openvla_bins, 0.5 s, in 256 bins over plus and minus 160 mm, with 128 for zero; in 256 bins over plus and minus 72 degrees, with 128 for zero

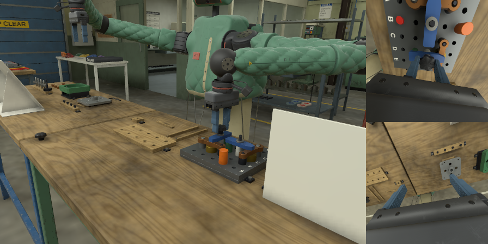R -487 -392 1260, -1 95 31, -64 -24 73, 110. L 123 18 872, -1 95 31, -80 18 -57, 36. Base. Camera 382, 1 -95 -31

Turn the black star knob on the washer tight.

128 128 128 128 128 128 255 128 128 128 127 229 161 60 128 128 128
